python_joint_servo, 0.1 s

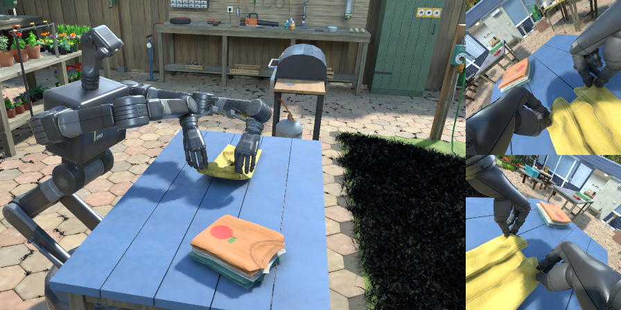R joints 117 -1 -104 92 -103 104 -32, 506 34 81, 18 6 -98, 56 -83 5, 0, tips 16 39 125, 22 53 127, 5 55 126, -13 47 122, -28 49 109. L joints 97 12 -71 39 110 -84 -60, 640 52 80, -9 -3 -100, -4 100 -3, 0, tips 16 -38 125, 21 -52 126, 6 -50 125, -13 -47 121, -28 -49 109. Torso joints 172. Base. Camera 1068 -1118 708, -33 85 -42, 93 37 2
right.servo_j([2.049, -0.022, -1.808, 1.610, -1.800, 1.817, -0.551])
right.gripper.move(0.000)
right.move_thumb(0.016, 0.039, 0.125)
right.move_index(0.022, 0.053, 0.127)
right.move_middle(0.005, 0.055, 0.126)
right.move_ring(-0.013, 0.047, 0.122)
right.move_little(-0.028, 0.049, 0.109)
left.servo_j([1.693, 0.213, -1.236, 0.689, 1.913, -1.466, -1.039])
left.gripper.move(0.000)
left.move_thumb(0.016, -0.038, 0.125)
left.move_index(0.021, -0.052, 0.126)
left.move_middle(0.006, -0.050, 0.125)
left.move_ring(-0.013, -0.047, 0.121)
left.move_little(-0.028, -0.049, 0.109)
torso.move(0.172)
base.move(0.000, 0.000, 0.000)

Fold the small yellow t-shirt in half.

right.servo_j([2.042, -0.043, -1.752, 1.570, -1.808, 1.867, -0.582])
right.move_thumb(0.021, 0.082, 0.100)
right.move_index(0.018, 0.026, 0.113)
right.move_middle(0.005, 0.041, 0.119)
right.move_ring(-0.013, 0.047, 0.121)
right.move_little(-0.028, 0.049, 0.110)
left.servo_j([1.716, 0.230, -1.226, 0.691, 1.919, -1.499, -1.034])
left.move_thumb(0.021, -0.082, 0.099)
left.move_index(0.018, -0.025, 0.113)
left.move_middle(0.005, -0.038, 0.119)
left.move_ring(-0.013, -0.048, 0.121)
torso.move(0.173)
